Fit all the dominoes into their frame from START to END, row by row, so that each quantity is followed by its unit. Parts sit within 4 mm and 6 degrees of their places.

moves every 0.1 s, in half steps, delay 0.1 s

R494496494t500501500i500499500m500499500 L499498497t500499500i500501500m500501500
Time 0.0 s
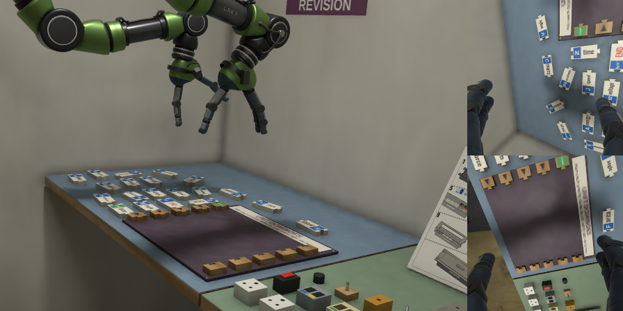C511 R504547573500600500589500546126t500425646i512574647m488574647e457461529 L481547645542588522422548460126t500575645i512426647m488426647e394500600

R498506512509492492500t500509500i500491500m500491500e490534499 L493500517503492490500t500491500i500509500m500509500
R504524539519478481500t500506502i500497501m500497501e475556500 L485506548505478477500t500494502i500503501m500503501
R489546566528452473500t500514504i500490503m500490503e449590502 L453518569503462472500t500486504i500511503m500511503
R461560582532424473500t500503499i500497499m500497499 L415530575497450476500t500497499i500504499m500504499
R424566578527402475500t500500498i500498499m500498499 L380536566489446482500t500500498i500502499m500502499
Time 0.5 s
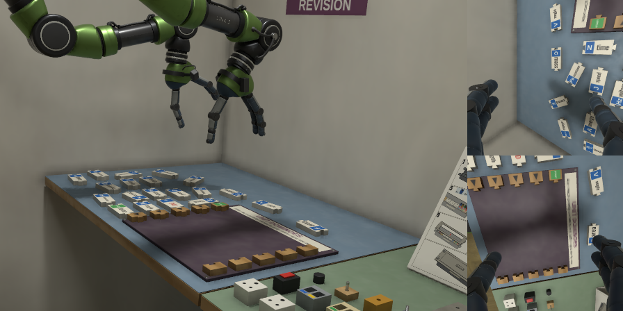C511 R505553581509599511579486560113t500436648i512566649m488566649e452469529 L477548653548582530434557450113t500565648i512434648m488434648e389503601

R394566562522388478500t500497497i500501498m500501498 L362536556486444485500t500503497i500500498m500500498
R374564537513384479500t500501500i500499500m500499500 L356534544483442486500t500498500i500501500m500501500
R362562512508384482500t500515502i500489502m500489502 L353530532483442486500t500485503i500512502m500512502
R359560486502388482500t500501500i500498500m500498500 L351526519483440488500t500499500i500500499m500500499
R361558461497394482500t500506501i500496501m500496501 L348522508483440488500t500494501i500505501m500505501
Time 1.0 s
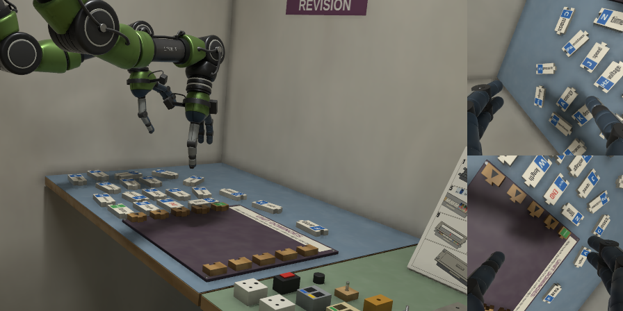C511 R481567592505595531508469595101t500442647i512560648m488560648e430497525 L447556665543581540468555423100t500558647i512441648m488441648e369515598

R367550438493400483500t500493498i500504498m500504498 L348516497481440488500t500507498i500495499m500495499
R373544419486408485500 L347512486481440488500
R383534401482414486500 L347506472479440487500
R391528387479420487500 L352502458478440489500t500502499
R403516376477424486500 L357496443476442490500
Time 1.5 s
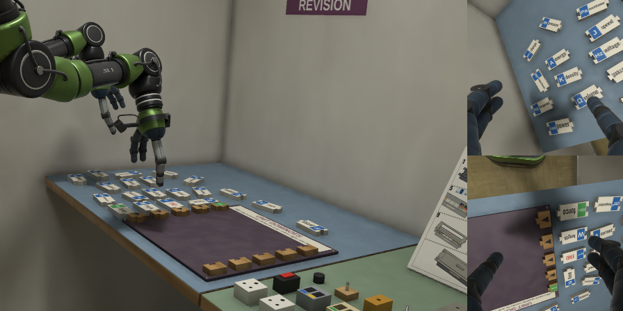C511 R454577577496597523441479578109t500436646i512562646m488562646e406517505 L415559663531584545511544411109t500564646i512437647m488437647e349523586

R412508369473428487500 L363492428473446491500
R427498374473436487500 L382488424475452494500
R443492389476446490500 L405488429478462495500
R465490421483464493500 L437490448484474497500
R481494456 L467494472
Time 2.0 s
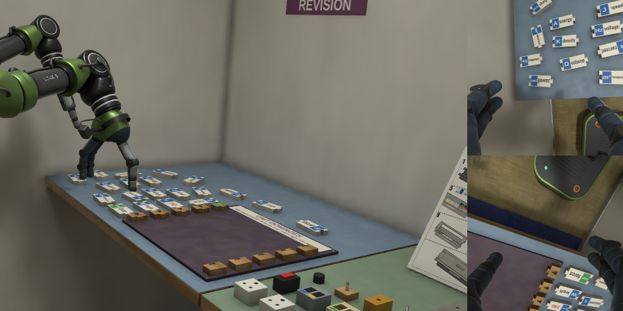C511 R437577552499600503410498543110t500436645i512563646m488563646e391525480 L389558649521590539545526415110t500564645i512437647m488437647e336525567

R493498483494492498500 L487498489
R497500497498498499500 L496498499500498500500
R500500500
hold
L499498496
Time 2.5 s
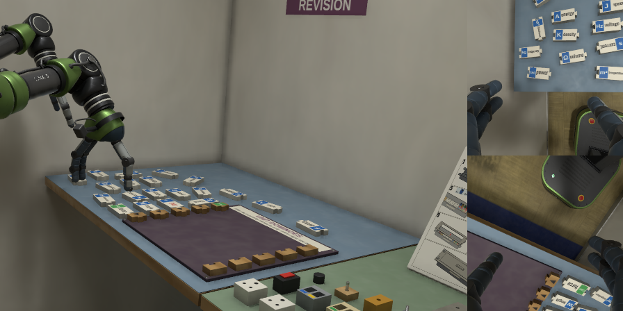C511 R436577548500600500408500538110t500436645i512563646m488563646e388525475 L386557647520591537548524416110t500564645i512437647m488437647e334525564

hold
R497498497
R497498497
hold
hold
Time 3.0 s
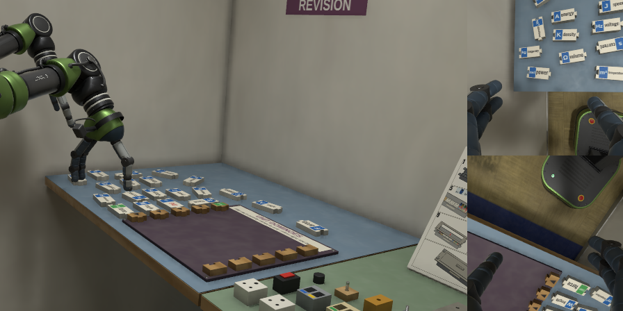C511 R436577548500600500408500539110t500436645i512563646m488563646e388525474 L386557647520591538548524416110t500564645i512437647m488437647e334525564

hold
R499494497 L499492497
R499480497e500482500 L499478497e501482503
R499462497e500464500 L498460499e501464503
R499446497e500450500 L498446499e501450503
R499440497e500446500 L499442497e501448503
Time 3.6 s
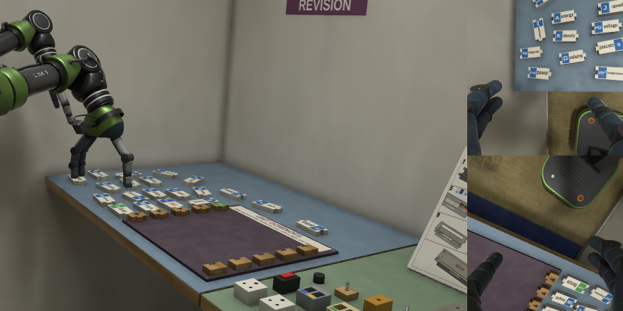C511 R436574548500600500408500539110t500436645i512563646m488563646e388523474 L386554647520591537548524416110t500564645i512437647m488437647e334522564

R499446497e500448500 L499446497e499448502
R499460497e500452500 L499458497e500452500
hold
hold
L499498497
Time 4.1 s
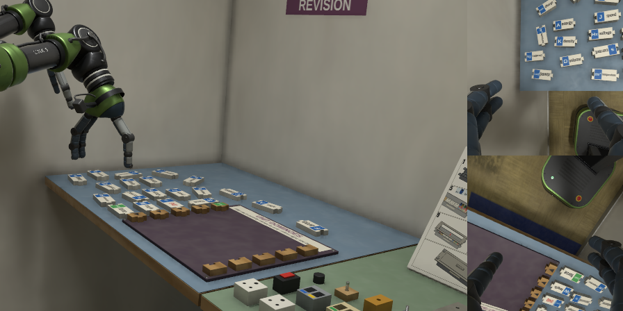C511 R436564548500600500408500539110t500436645i512563646m488563646e388512474 L386544647520591538548524416110t500564645i512437647m488437647e334512564

hold
hold
B501500499
B506500497
B515500494
B524501491
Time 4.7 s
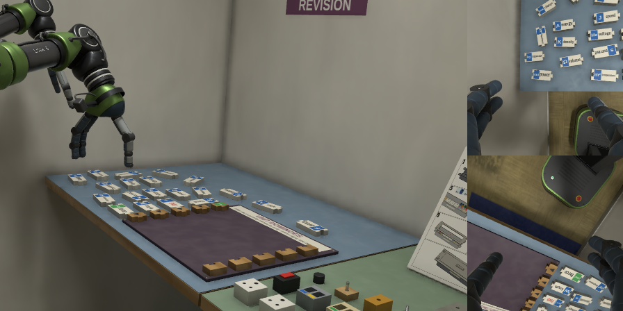C511 R436564548500600500408500539110t500436645i512563646m488563646e389512474 L387544647520590538548524416110t500564645i512437647m488437647e335512564

B531501488
B538500485
B545500482
B550500479
B554500478
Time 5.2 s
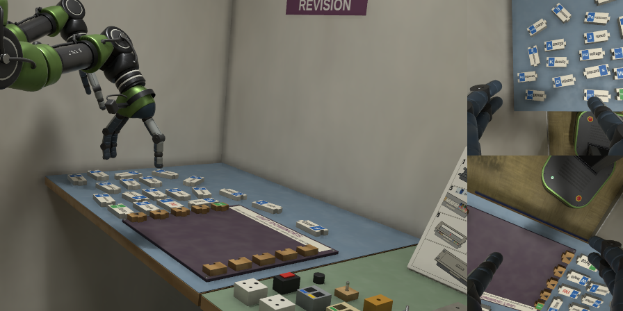C511 R455564552500600500410500544110t500436645i512563646m488563646e403512481 L410544653522590536544524413110t500564645i512437647m488437647e354512573

B557500477
B559501476
B559501476
B558500476
B556500477
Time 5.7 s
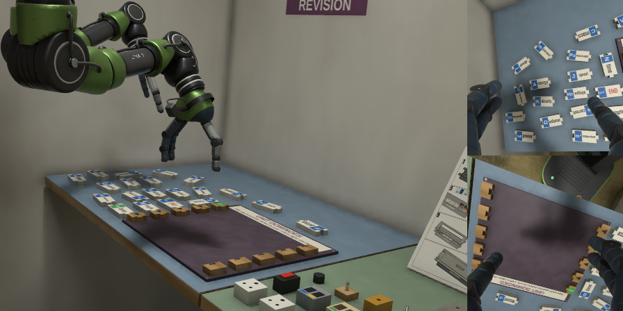C511 R486564556500600500414500551110t500436645i512563646m488563646e428512489 L451544661525591534536524410110t500564645i512437647m488437647e388512586

B553500479
B549500481
B543500483
B536501485
B528501488
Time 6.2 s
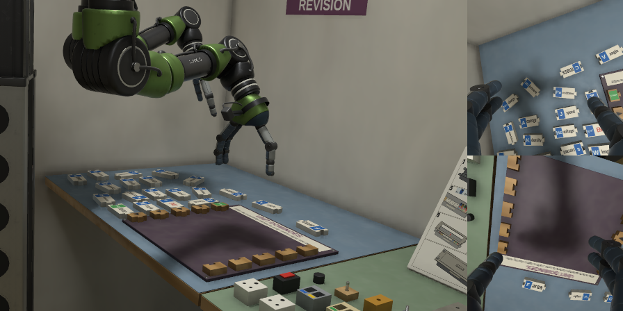C511 R515564557500600500419500558110t500436645i512563646m488563646e451512495 L488544664528591532529524407110t500564645i512437647m488437647e418512594

B520501491
B512500495
hold
hold
hold
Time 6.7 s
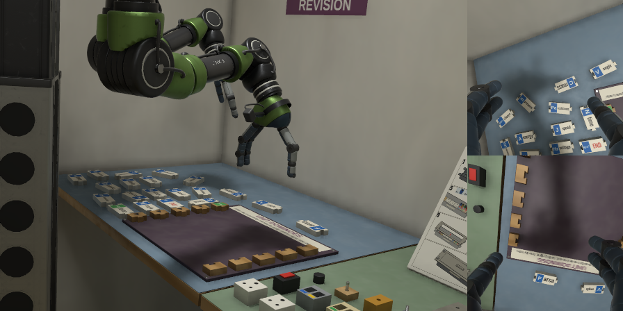C511 R524564556500600500420500560110t500436645i512563646m488563646e459512496 L500544665528591531526524407110t500564645i512437647m488437647e429512597

hold
hold
R472500514500488500500t500502500i500497500m500497500 L522506518t500498500i500500499m500500499
R437500532500474500500t500510500i500489500m500489500 L537514535t500490500i500509499m500509499
R397500551500460500500t500512500i500487500m500487500 L552534553491500508500t500488500i500511500m500511500
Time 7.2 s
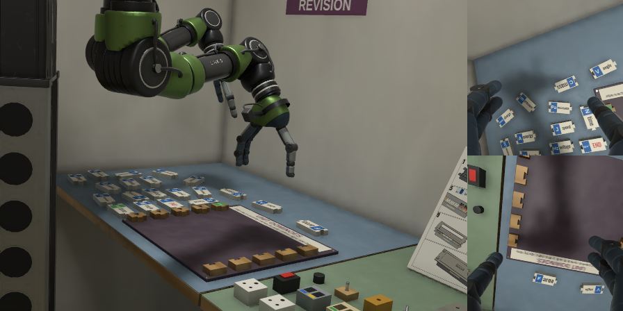C511 R523564557500600500419500559109t500436645i512562646m488562646e459512497 L500545665529591531526524407109t500564645i512437647m488437647e430512598

R372500564500450500500t500512500i500487500m500487500 L557560558480500517500t500488500i500512500m500512500
R360502570500444500500t500512500i500487500m500487500 L552588555474500523500t500488500i500513500m500513500
R355504573499442502500t500512500i500487500m500487500 L543608543471500526500t500488500i500512500m500512500
R354508575501440503500t500512500i500487500m500487500 L529612528470500528500t500488500i500512500m500512500
R352512574501440503500t500501500i500499500m500499500 L517602514470500528500t500497500i500502500m500502500
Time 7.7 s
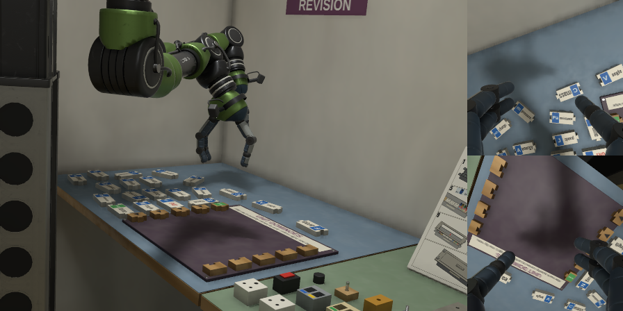C511 R498564570501600499404501528072t500454645i512543646m488543646e457512492 L512559676518597519524514404074t500546645i512455646m488455646e444511615

R353518572501440503500t500509499i500494500m500494500 L507582504473500525500t500492499i500507500m500507500
R353524570501442503500t500503500i500497500m500497500 L502562501479500520500t500497500i500503500m500503500
R355532571501442503500t500505500i500496500m500496500 L500536500t500495500i500505500m500505500
R357540571501444503500t500507499i500494499m500494499 L498516499t500496500i500503500m500503500
R362554569501444503500t500516497i500488498m500488498 L499504497t500486497i500511498m500511498
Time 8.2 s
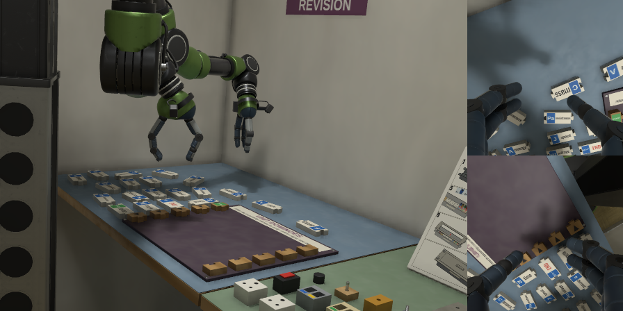C511 R467569586501600499401501485055t500463645i512535646m488535646e458512498 L514577678500600501522500403057t500537645i512463647m488463647e455506629

R368568564501448503500t500503500i500497500m500497500 L499498497500500500500t500497500i500503500m500503500
R383590557501454503500t500495501i500504501m500504501 L499498497t500503500i500500501m500500501
R400606550501460503500 Lt500507502i500497501m500497501
R430610534501472503500
R458600520501482503500
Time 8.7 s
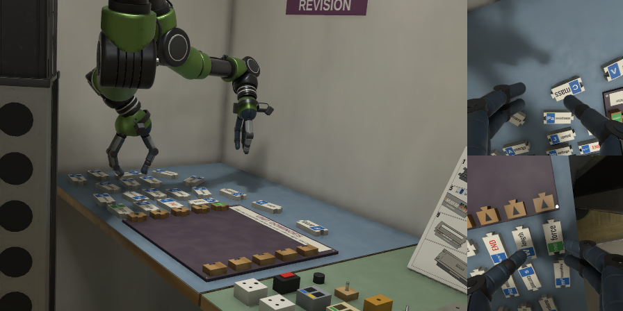C511 R441585600501600499413501450049t500466645i512532646m488533646e453511512 L514577678500600500522500403050t500533645i512467647m488467647e456506630

R479568506
hold
hold
hold
hold
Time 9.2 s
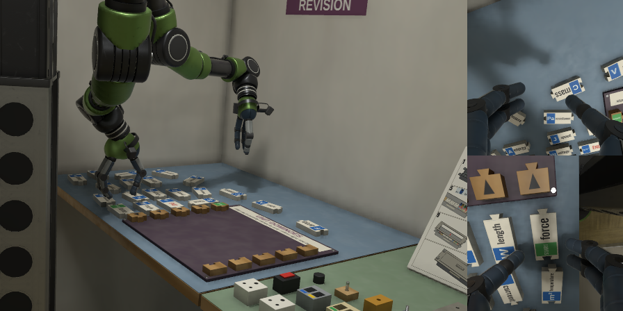C511 R436598603500600500418500443052t500465645i512534647m488534647e449509518 L514577678500600500522500403052t500535646i512466647m488466647e456506630

hold
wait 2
R500500500 L497496497
L497496495
hold
hold
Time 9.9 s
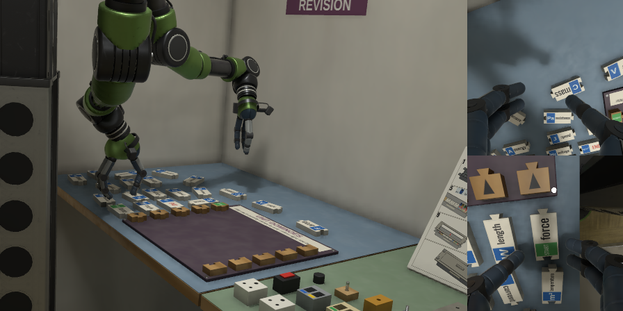C511 R436598603500600500418500443052t500465645i512534647m488534647e449509519 L513577678500600500522500403052t500535646i512466647m488466647e456506629

hold
R496522499t500503500i500497500m500497500
R494542498t500505500
R494552498t500503500i500497500m500497500
R497546497t500506499i500495499m500495499
